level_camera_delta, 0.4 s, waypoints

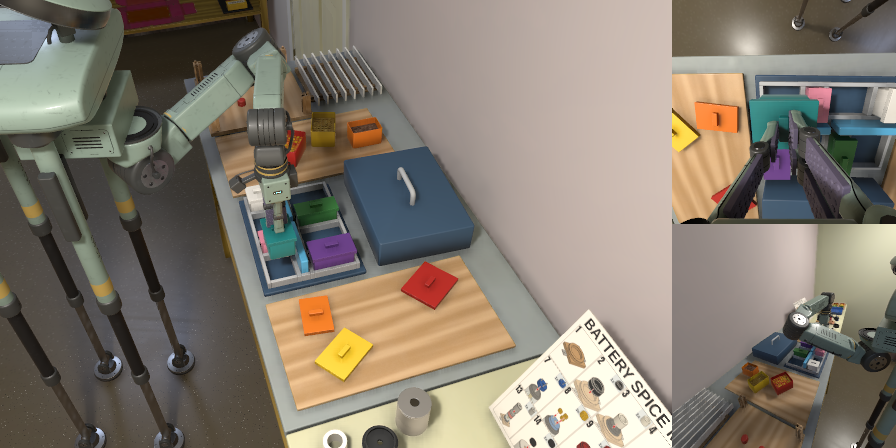R -129 919 935, 0 100 1, -29 -1 96, 10. Base. Camera 1082, 0 70 71, 100 1 0

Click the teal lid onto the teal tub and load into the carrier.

R498512496499500500490
